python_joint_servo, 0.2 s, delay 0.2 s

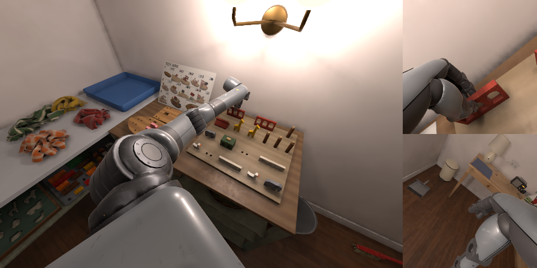R joints 82 120 -67 119 -101 95 -95, 421 -437 341, 0 0 -100, 36 -93 0, 96, tips 17 -13 122, 29 106 123, 6 107 125, -18 107 121. L joints 48 42 -20 45 39 -55 16, 739 502 86, 0 0 -100, -95 -30 0, 6, tips 16 -37 123, 25 -59 125, 6 -59 124, -13 -41 59. Torso joints 657. Base. Head 52 46. Camera 101 63 613, 43 55 -72, 78 -62 0
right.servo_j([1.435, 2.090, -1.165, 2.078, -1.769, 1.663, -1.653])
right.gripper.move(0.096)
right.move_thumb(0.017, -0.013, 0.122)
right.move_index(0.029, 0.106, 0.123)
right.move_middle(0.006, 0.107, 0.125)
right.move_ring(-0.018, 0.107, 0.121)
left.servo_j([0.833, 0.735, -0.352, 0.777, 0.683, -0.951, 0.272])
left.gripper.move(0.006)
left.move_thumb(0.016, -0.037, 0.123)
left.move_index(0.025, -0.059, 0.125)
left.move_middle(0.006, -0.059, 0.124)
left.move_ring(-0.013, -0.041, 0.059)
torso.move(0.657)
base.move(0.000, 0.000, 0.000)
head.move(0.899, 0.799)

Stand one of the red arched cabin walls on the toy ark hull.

right.servo_j([1.436, 2.092, -1.165, 2.080, -1.768, 1.663, -1.653])
left.servo_j([0.799, 0.780, -0.318, 0.890, 0.684, -1.029, 0.292])
left.gripper.move(0.000)
left.move_thumb(0.022, -0.072, 0.105)
left.move_index(0.023, -0.040, 0.117)
left.move_middle(0.006, -0.041, 0.115)
left.move_ring(-0.013, -0.042, 0.057)
